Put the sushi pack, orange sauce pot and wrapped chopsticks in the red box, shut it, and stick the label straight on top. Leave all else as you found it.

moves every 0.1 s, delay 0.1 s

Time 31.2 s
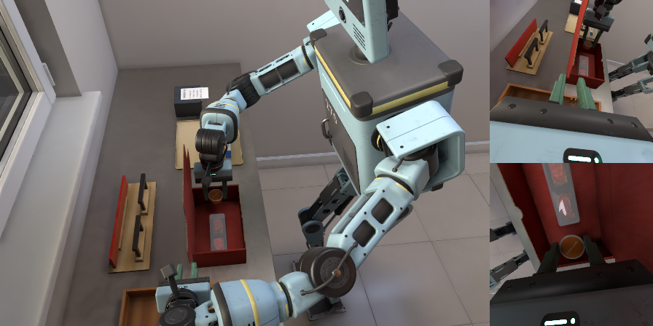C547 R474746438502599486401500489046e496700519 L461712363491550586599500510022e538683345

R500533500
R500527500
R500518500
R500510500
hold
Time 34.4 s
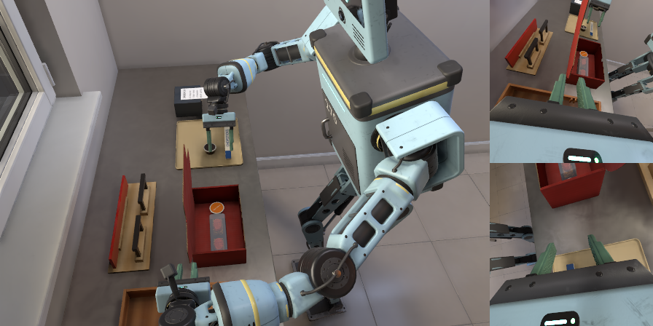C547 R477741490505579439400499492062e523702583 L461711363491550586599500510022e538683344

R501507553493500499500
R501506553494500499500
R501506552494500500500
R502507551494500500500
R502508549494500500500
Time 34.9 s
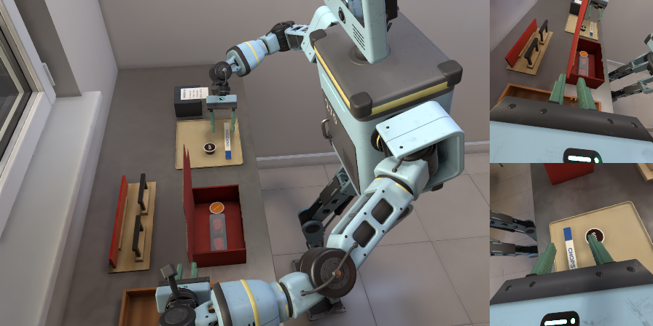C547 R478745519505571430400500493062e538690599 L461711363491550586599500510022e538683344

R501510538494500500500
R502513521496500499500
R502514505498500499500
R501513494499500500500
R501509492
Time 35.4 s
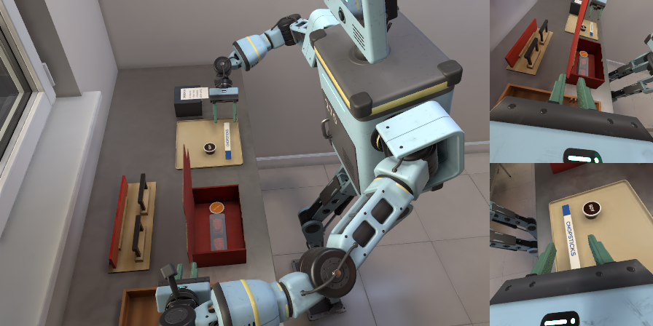C547 R479751536505564424400500493062e544687602 L461712363491550586599500510022e538683344

R500504496
hold
hold
hold
R501502497500500500482
R501505494
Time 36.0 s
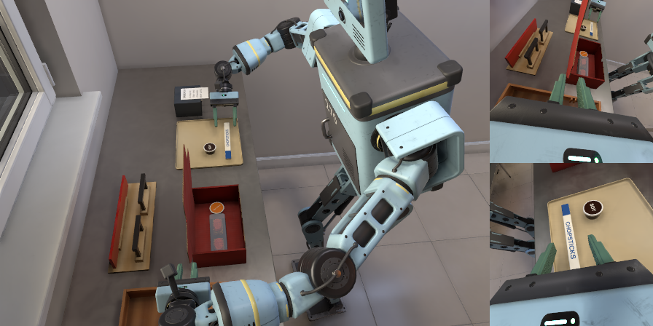C547 R479753533505564423400500493062e543689601 L461711363491550586599500510022e538683344

R502509490
R502513487
R502513486
R501510488
R500507492
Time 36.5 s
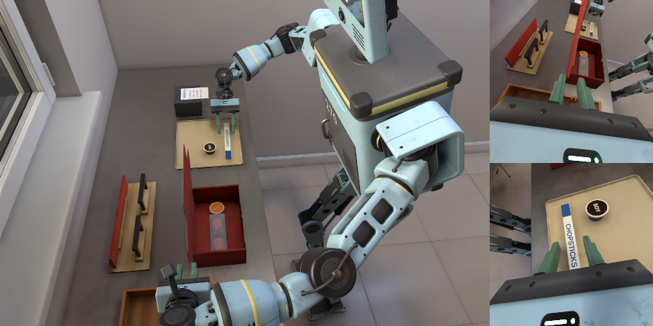C547 R480758528505564423400500493044e543694598 L461712363491550586599500510022e538683344

R500504495
R500502498
hold
hold
hold
R500500501500500500475
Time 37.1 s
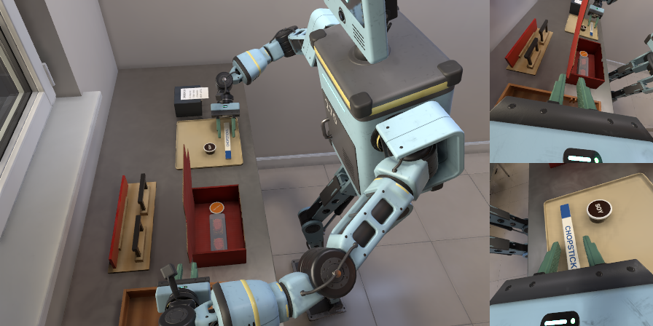C547 R480760525505564423400500493044e542696597 L461711363491550586599500510022e538683344

hold
hold
hold
hold
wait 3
R500495500
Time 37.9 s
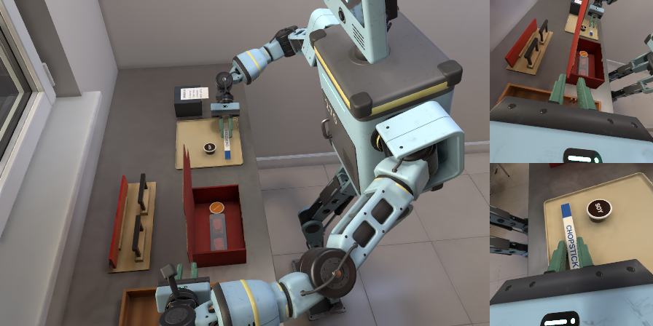C547 R480760525505564423400500493021e542696597 L461711363491550586599500510022e538683344

R500489498
R499482493
R497477485
R493476473500499499500
R491477462
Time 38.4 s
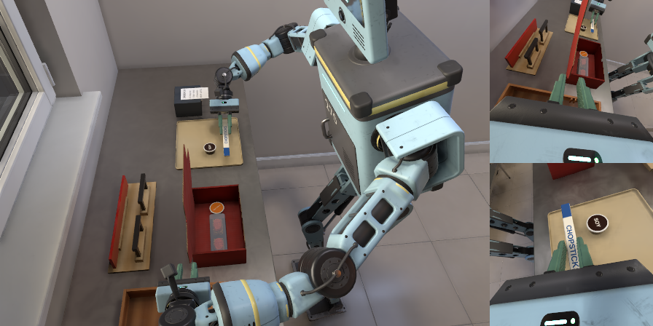C547 R479752521505564424400500493021e541693598 L462711363491550586599500510022e538683344

R489479455500499500500
R489480453
R489479452500499500500
R489480452500499500500
R492484451500499500500
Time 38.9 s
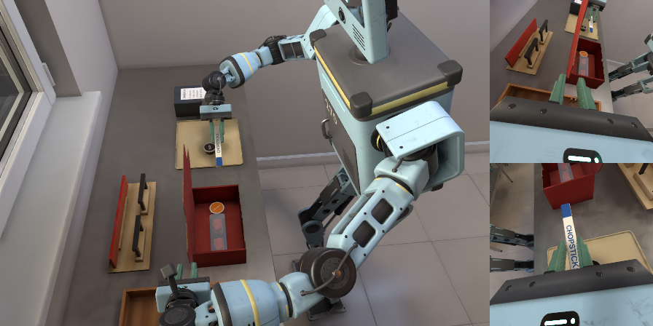C547 R473740496507564424400500491021e530700588 L461711363491550586599500510022e538683344

R496489450
R501494449
R504498448
R506500447
R506500447
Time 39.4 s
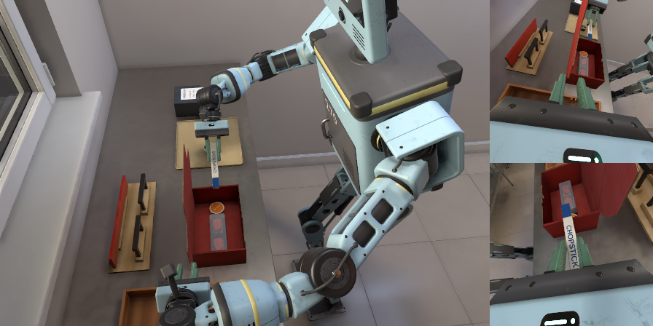C547 R472736467507564424400500490021e517708571 L461711363491550586599500510022e538683344

R505499447500499500500
R505500447
R506500447
R506500448
R505499449
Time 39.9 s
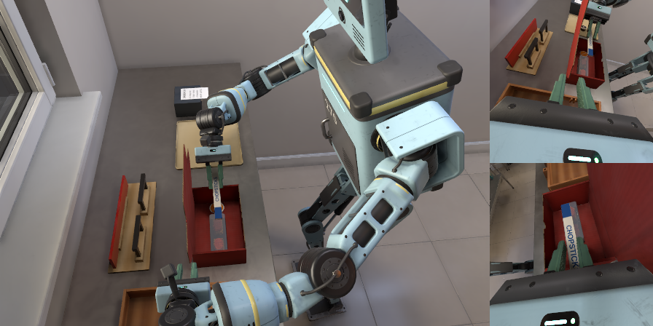C547 R475736438508564424401500489021e508713549 L461712363491550586599500510022e538683344

R505500453
R504499465
R502500478
R501500490
hold
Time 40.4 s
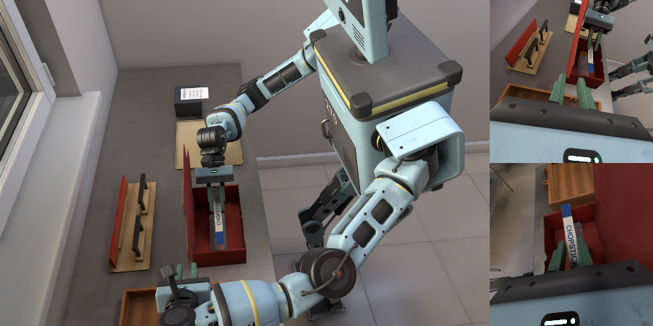C547 R477736418508564424401500489021e504713530 L461712363491550586599500510022e538683344

hold
R499504501
R498510502
R498520502
R498527502
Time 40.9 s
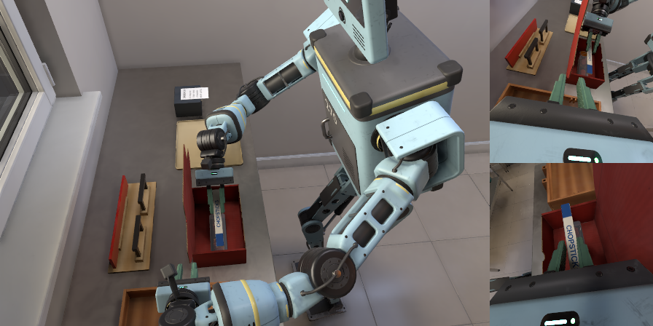C547 R477739419508564424401500489021e505713530 L461711363491550586599500510022e538683344

R498528502
R499525501
R500518500
R500510500
hold
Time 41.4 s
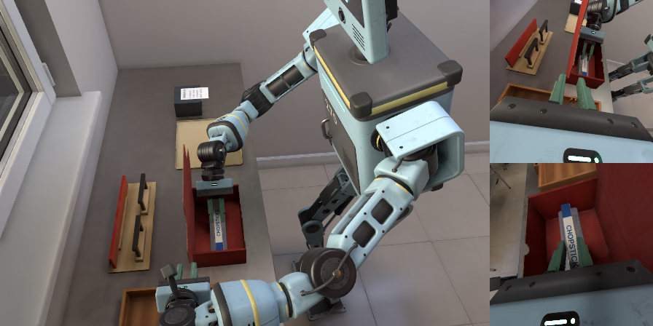C547 R476751419508564424401500489021e508717529 L461712363491550586599500510022e538683344

R500501500
hold
hold
R500500500500500500537
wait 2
R500500500
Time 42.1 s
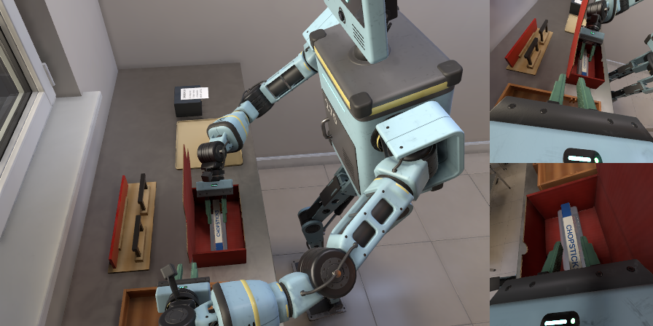C547 R476752419508564424401500489042e509718529 L461712363491550586599500510022e538683344

hold
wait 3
R501496500
R502488500
R502477503
R503467507500502500500
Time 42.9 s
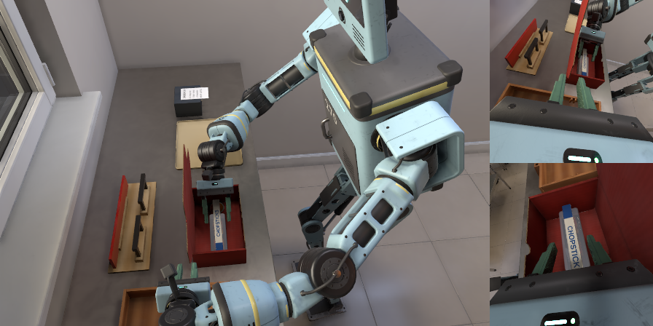C547 R477749419508564424401500489058e508717530 L461712363491550586599500510022e538683344

R502466517500505500500
R499471530500508500500e502497529
R495478542500510499500e507499538
R493481548500512499500
R493484550500513500500
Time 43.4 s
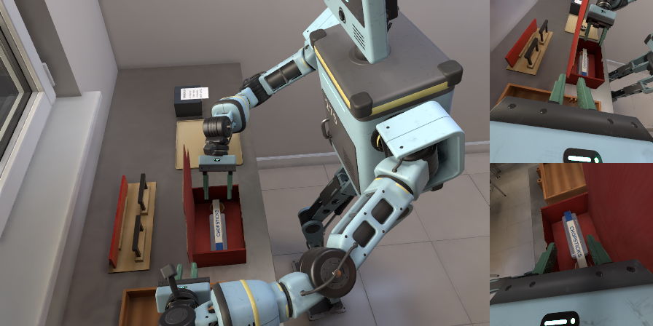C547 R476733432499564423400500501058e508714543 L461711363491550586599500510022e538683345

R493484550500513500500
R493485551500513500500
R493485552500514500500
R490486547500514500500
R486488540500514500500
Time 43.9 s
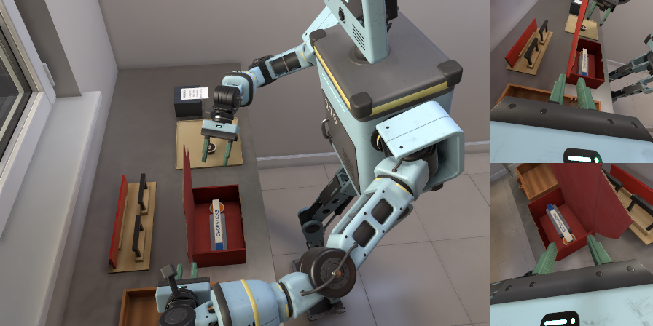C547 R472724460479564426404500527058e516710568 L461711363491550586599500510022e538683344

R479492528500516500500
R471496516500517500500
R465499507500518499500
R463500503500518499500
R463500502500518500500
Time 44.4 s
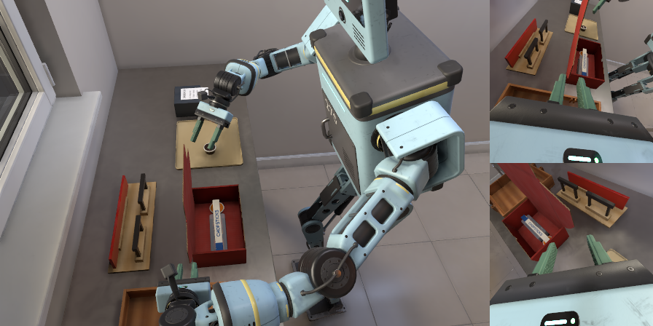C547 R459721474458564436416500555058e519708573 L462711363491550586599500510022e538683344

R465500503501518501500
R471499503501515500500
R480499501500510500500
R488500501500506501500
hold
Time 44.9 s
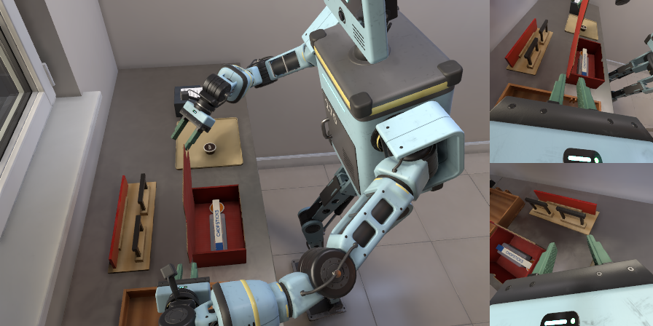C547 R443720475442564450435500576058e514711563 L461712363491550586599500510022e538683344

hold
hold
R500501498 L499503505
R500503497 L499507512
R499504495 L498512520
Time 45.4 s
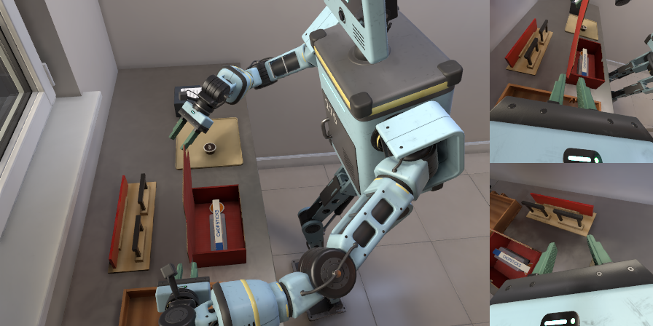C547 R441721475440564452437500577058e514712562 L461712363491550586599500510022e538684345

R499504494 L497515525
R500503493 L497515527
R501502493 L498514525
R501501493 L498513522
R501500494 L498511519
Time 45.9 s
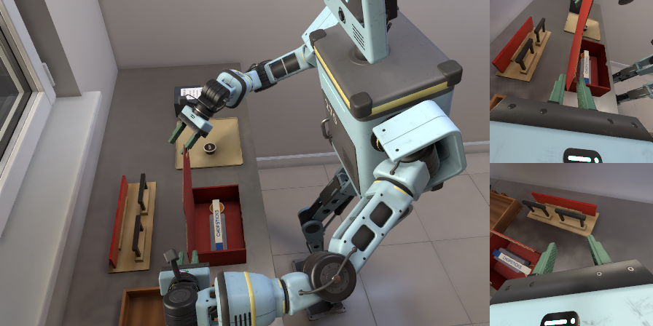C547 R441722472440564452437500577058e513713560 L460719376491550586599500510022e540691346

R500500495 L498508515
R500500497 L499506510
hold
L500501501
hold
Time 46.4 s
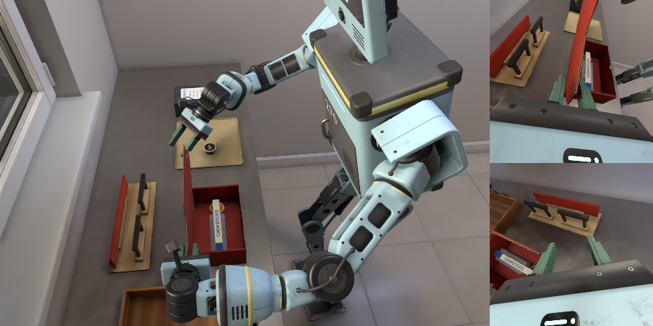C547 R441722470440564452437500577058e513713558 L459723383491550586599500510022e540694348

hold
L500500500500500500478
hold
hold
hold
hold
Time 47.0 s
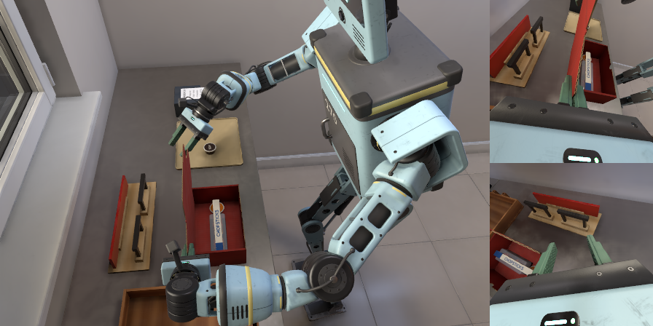C547 R442722470440564452437500577058e513713558 L459723383491550586599500510001e540694348

hold
R502500499 L501500500500497500500
R505500499 L503500500500492500500e518503487
R509500498 L504500500500487500500
R512500497 L505500501499483500500
R512500497 L506500502499482500500
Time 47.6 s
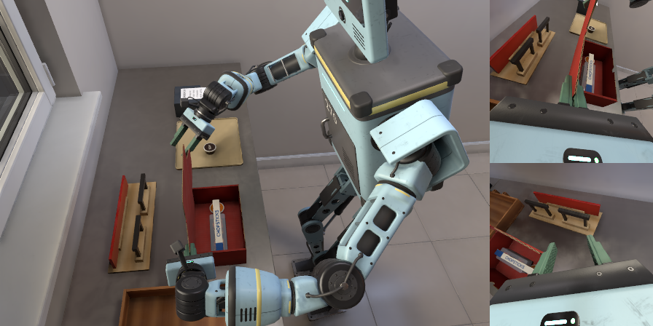C547 R443722469440564452437499577058e514714558 L460723383481550585598500521001e547696343

R512500497 L506501503500482500500
R511500496 L505501503499482500500
R511501496 L505501504499482499500
R511501495 L504501504499482499500
R511501494 L504501504499482499500
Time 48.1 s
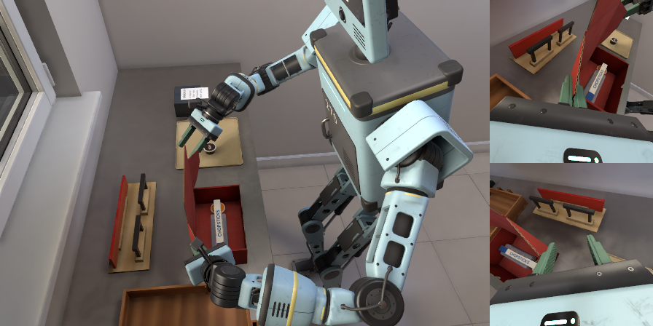C547 R450722468440564451437500577058e516715558 L463723384453550573584500554001e565698334

R510500493 L504501504499482500500
R510500493 L504501504499482500500e514487489
R509500493 L503501505499483499500
R508500493 L503501505499483499500
R507500493 L503501505499484499500
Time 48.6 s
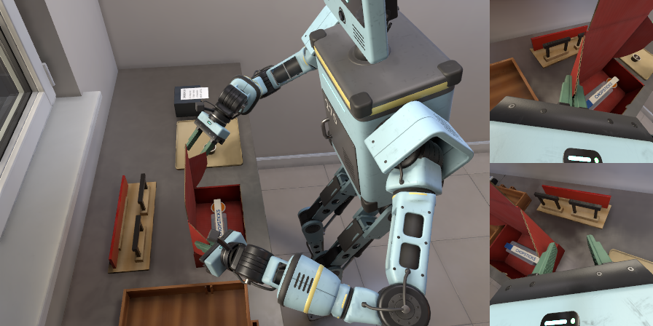C547 R455722464440564451437500577058e516718556 L465723387431549553561500579001e575693329

R506501493500499499500 L503501505499483500500e508523510
R506501493500497499500 L503502505499482501500e508533517
R505501493500495500500 L503502504500481502500e507535520
R505502493500495500500 L503502504500481503500e505536523
R505502493500495500500 L503502504500482503500e504537527
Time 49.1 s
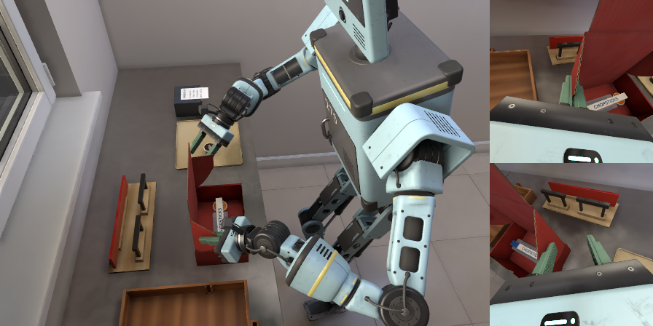C547 R459723461443564449433500575058e516718555 L468723390417548529533501594001e579705334

R505502492500494500500 L503503505500482504500e504537532
R505503492500494500500 L503503505501482505500
R506504492500494500500 L503504505501483506500
R506505492500494500500 L504505505501484507500
R507507493500495500500 L506506505501486509500
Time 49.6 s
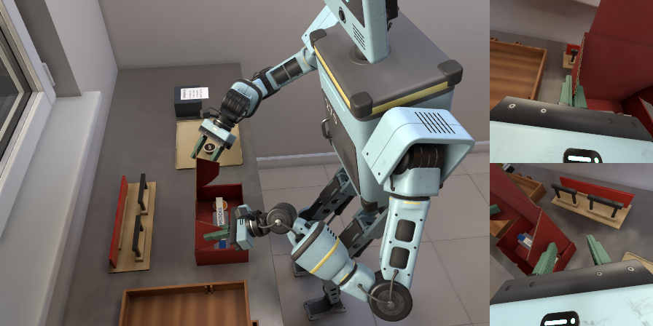C547 R462724457449564443426500567058e516718555 L470724392408538499500501600001e582724352

R508508495500495500500 L507507504500490511500
R510510498500496500500 L507509502499495514500
R510512500500496500500 L508511500498499516500
R509510503500495501500 L509511500497501515500
R507506508500493501500 L508511500497502513500
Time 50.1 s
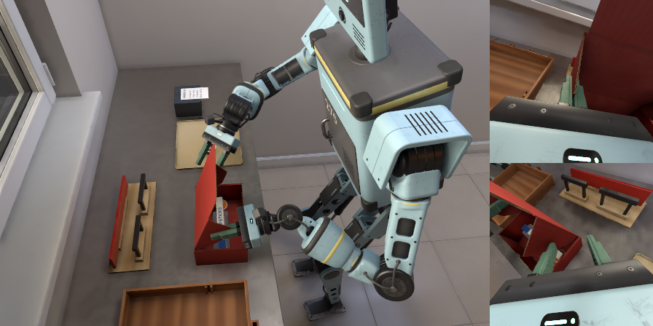C547 R467729455454564439420500560058e518719556 L473727394402514486485497599001e595735368

R503492509501490502500 L505509501497501508500
R497474509501487504500 L502507501498500503500
R493460503501485504500e477470511 L500505499
R491453495501485504500
R491449490501485504500
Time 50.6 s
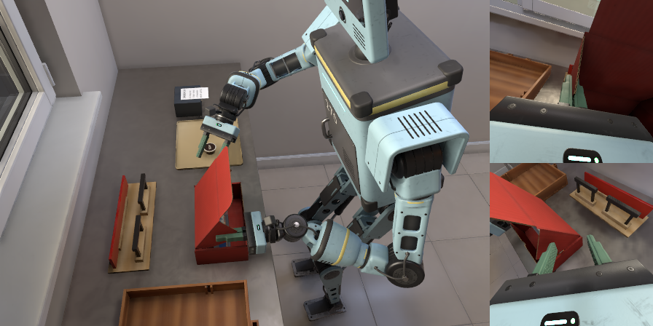C547 R467720458464563431410495542058e514710564 L476729395401498488488498599001e604738378

R491449488501484504500
R494458481501484505500
R498472472501484505500
R503486461501483504500
R506494454501483505500
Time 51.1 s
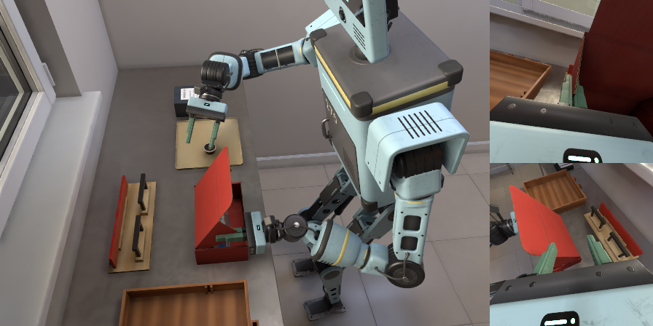C547 R463697449480562424402486514058e499697555 L476729395401499488488498599001e604738377

R506499458501486505500
R505500468500489503500
R503500481500493502500
hold
hold
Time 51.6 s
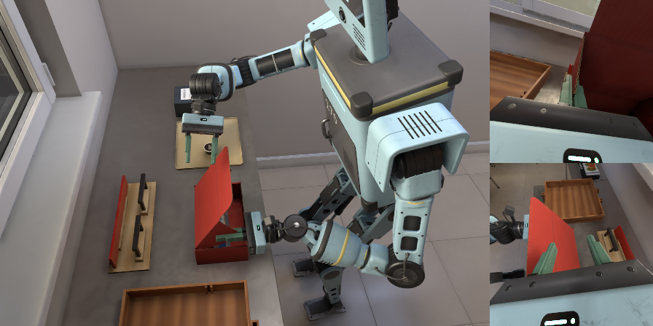C547 R466696430495563422403479489058e493694538 L476729395401498488488498599001e604738377

hold
hold
R504501502500501500500
R509502505
R515503508500501500500
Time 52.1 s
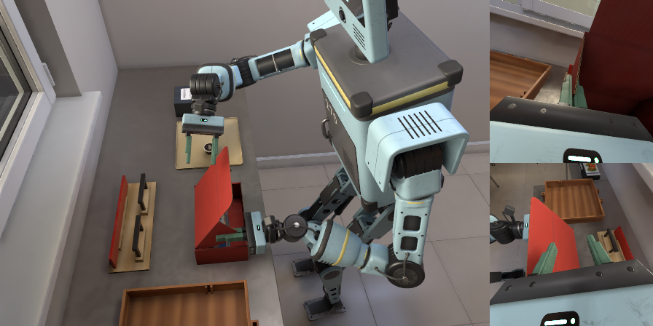C547 R467696430494563422403479490058e494695538 L476729395401499488488498599001e604738377

R518505509500502499500
R518510506
R516515503
R512520502501500499500
R507524501501500496500
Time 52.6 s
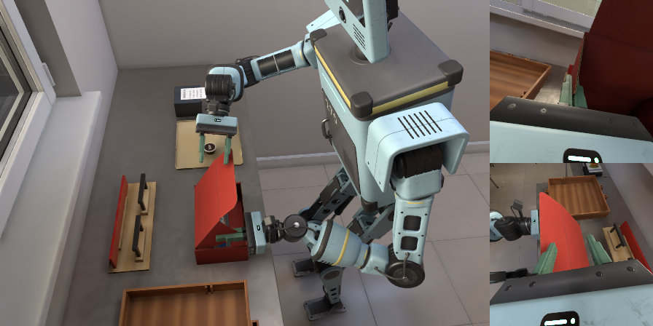C547 R476700433493562422402479492058e497699544 L476729395401498488488498599001e604738378

R501526501501500492500
R497525500501500488500
R495520499502500485500
R495516499502500483500
R495514499502500483500
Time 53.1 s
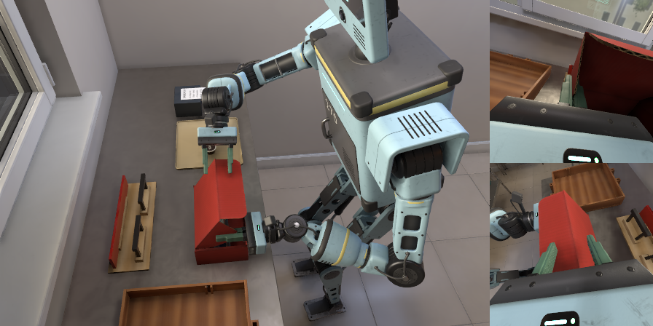C547 R477711434504564423400497492058e500704544 L476729395401498488488498599001e604738378

R495515500502499483500
R494514499502500483500
R493514499502500483500
R493511499501500487500
R494508499501500491500
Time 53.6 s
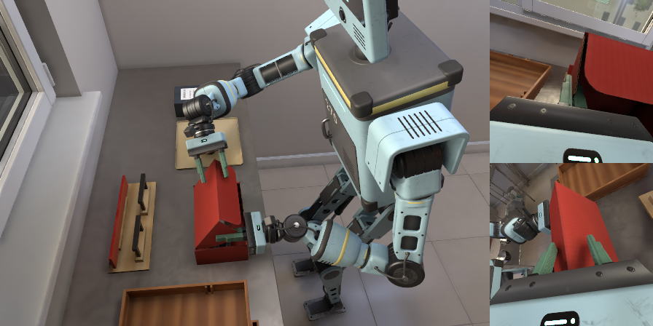C547 R475718434526561425405530492058e499705538 L476729395401498488488498599001e604738378

R496505500501500495500
R498503500
hold
hold
L499504498501499498515
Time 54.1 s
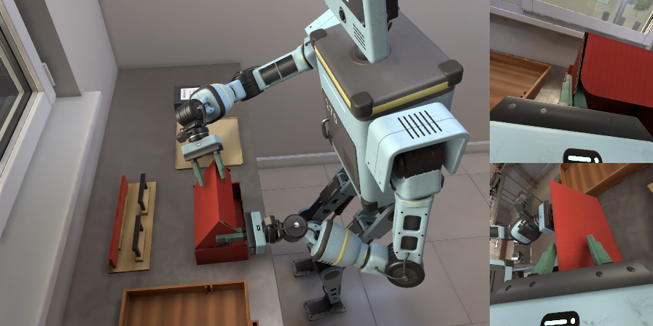C547 R474720434531559426408538492058e499705536 L476729395401498488488499599001e604738378

hold
hold
hold
hold
hold
